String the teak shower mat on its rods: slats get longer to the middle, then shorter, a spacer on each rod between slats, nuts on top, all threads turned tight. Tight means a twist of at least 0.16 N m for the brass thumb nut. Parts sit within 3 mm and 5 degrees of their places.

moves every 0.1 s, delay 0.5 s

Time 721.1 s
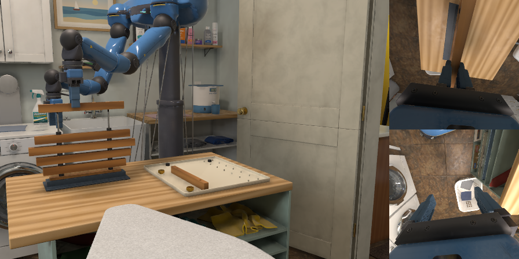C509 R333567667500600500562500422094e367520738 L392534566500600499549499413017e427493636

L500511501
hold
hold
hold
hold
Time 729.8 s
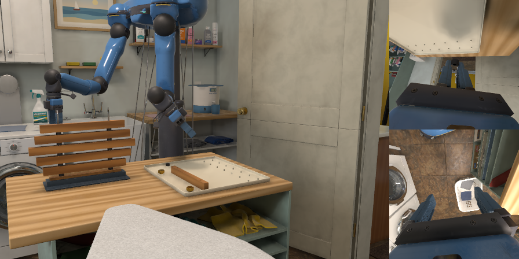C509 R333567667500600500562500422094e367520738 L496569623567574504494500600017e462536701

L466474462500517500500
L466474462500517500500
L465475463500517500500
L462477465499517500500
L458480469499515500500
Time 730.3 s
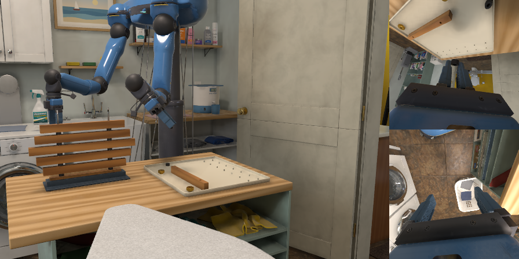C509 R333567667500600500562500422094e367520738 L476555603566574488517500599017e457534686

L454483473500513500500
L452485475500512500500
L450486478500511500500
L449487480500509501500
L449489482500508501500
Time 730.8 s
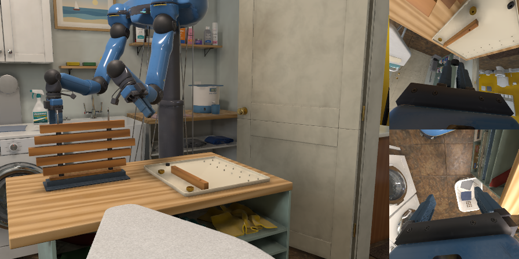C509 R333567667500600500562500422094e367520738 L456542583560573468547500588017e449529672

L448490484500507501500
L447491485500507501500
L447492486500507501500
L447493486500506501500
L448493486500506501500
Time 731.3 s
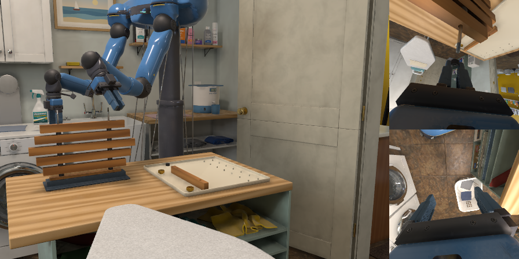C509 R333567667500600500562500422094e367520738 L428534570552574457564500577017e437520661

L450493487500506501500
L455495488500506501500
L467499491500504501500
L481502495500503501500
L492504497
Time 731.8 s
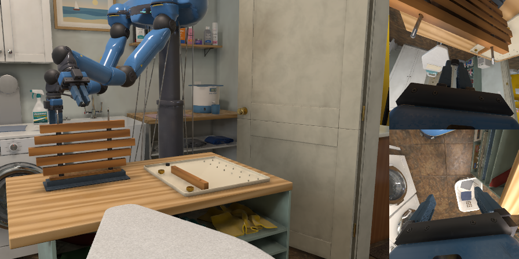C509 R333567667500600500562500422094e367520738 L399530562546574451573500569017e421507652

L498505499
hold
hold
hold
L500503500
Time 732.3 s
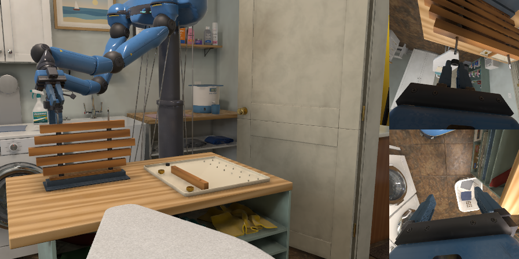C509 R333567667500600500562500422094e367520738 L381529557542574448578500563017e410492647

L501505500
L501506500
L500506501
L500508501
L500511500
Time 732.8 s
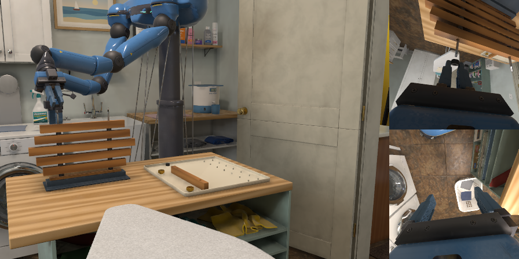C509 R333567667500600500562500422094e367520738 L380531557542575448578500563017e409491647

L500517500
L500522500
L500522500
L500516500500500500511
L500509501
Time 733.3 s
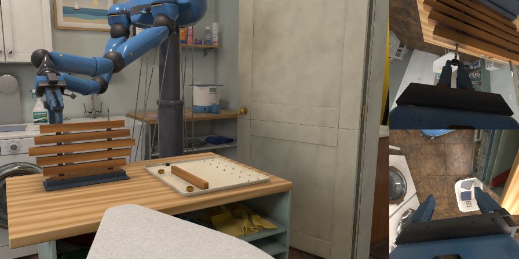C509 R333567667500600500562500422094e367520738 L381535557542575448578500563017e409491647

hold
hold
hold
hold
hold
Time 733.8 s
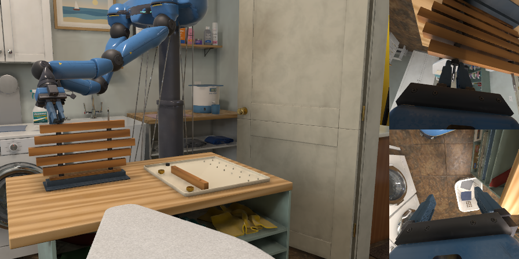C509 R333567667500600500562500422094e367520738 L381545557542574448578500563017e409490646

hold
L493496509
L487493518
L489495521
L496499520500500500495
L509506522500501499500
L521512525500502499500
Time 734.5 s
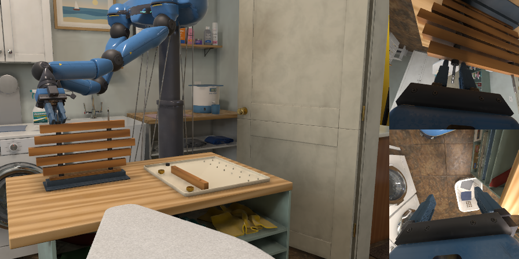C509 R333567667500600500562500422094e367520738 L380545557542574448578500563028e409490646

L532518528500503500500
L539521529500503500500
L542522529500502500500
L542522528499502500500
L542523526500503499500
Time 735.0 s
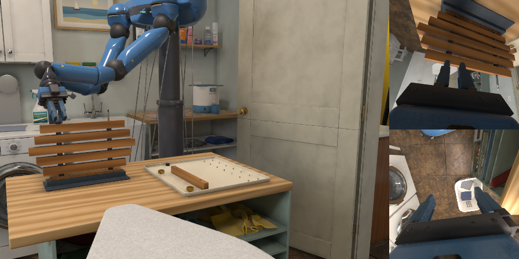C509 R333567667500600500562500422094e367520738 L379545569542574447579500562023e410500654

L543523525500503499500
L543523524500503500500
L544523522500502500500
L544522522500502499500
L544522521500503499500
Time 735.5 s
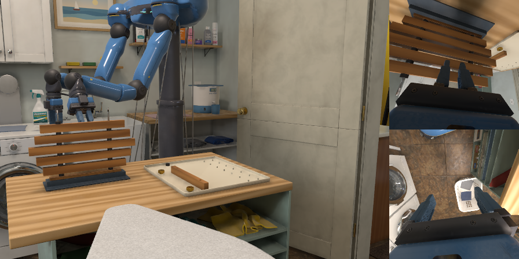C509 R333567667500600500562500422094e367520738 L400557585538574445582501557023e430524672

L545523520500503500500
L545523519500502500500
L542524518500502500500
L537524515
L526521510499501499500
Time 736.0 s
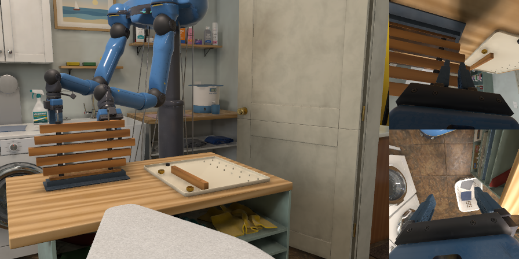C509 R333567667500600500562500422094e367520738 L424570597535574443585500553023e451534691

L514517506
L506512503
L501507501500500500500
hold
hold
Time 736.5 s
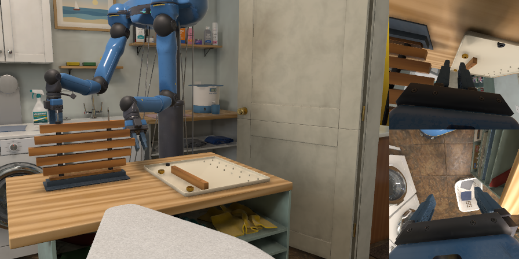C509 R333567667500600500562500422094e367520738 L446583607533575442587500549023e464536710

hold
hold
hold
B496501500
B484504500
B469507500
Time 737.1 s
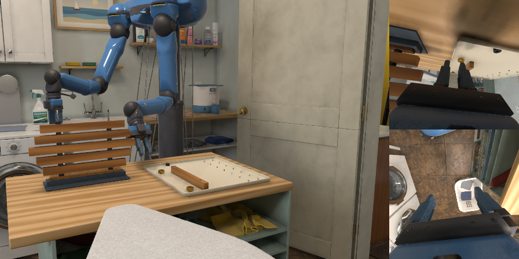C509 R333567667500600500562500422094e367520738 L449587608533574441587500549023e466535713

B457510500
B453511500
B457510500
L501500500 B469507500
B485504500
hold
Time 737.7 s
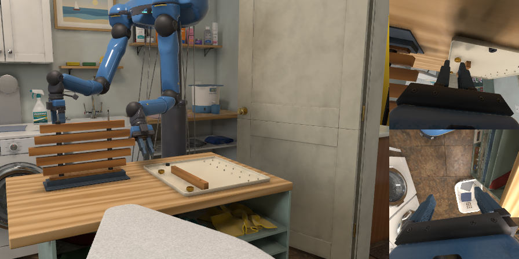C509 R338568669501600501562500422094e373520742 L453588610533574442587499549023e472535716

hold
hold
hold
hold
hold
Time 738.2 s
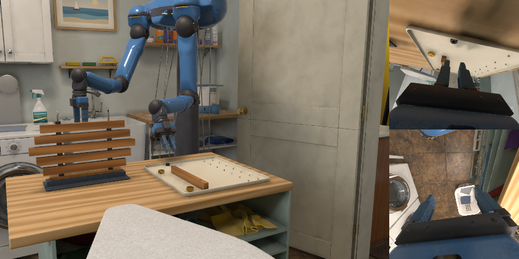C509 R359565681499600500562500422094e391520751 L474587622532574441587501549023e489535726

hold
hold
hold
L499502500 B500500500
L501504501
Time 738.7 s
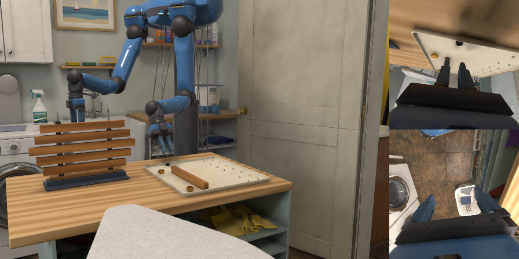C509 R356567680500600500562500422094e390520751 L471587620533574441587500549023e489535725

L502505502
L501504501
L499505500
L498505499
L499503500
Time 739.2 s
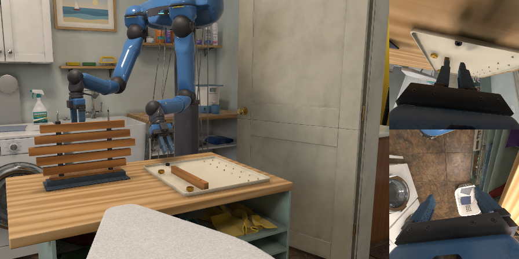C509 R356567679500600500562500422094e390520751 L471588620533574441587500549023e489535726

hold
hold
hold
hold
L499510499
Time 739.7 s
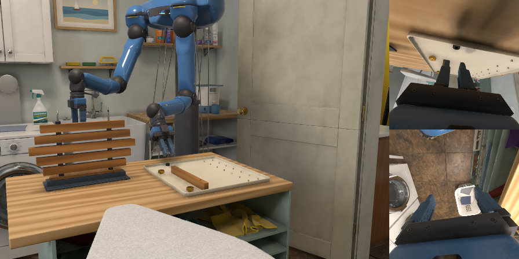C509 R357567680500600500562500422094e390520751 L472591621533574441587500549023e489535725

L499521499
L500523500
L500519500
L500511500
L500503501
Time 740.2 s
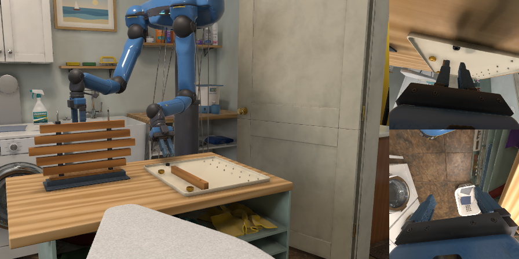C509 R357567680500600500562500422094e390520751 L472591621533574441587500549023e489535725

hold
L500499500500500500477
hold
hold
hold
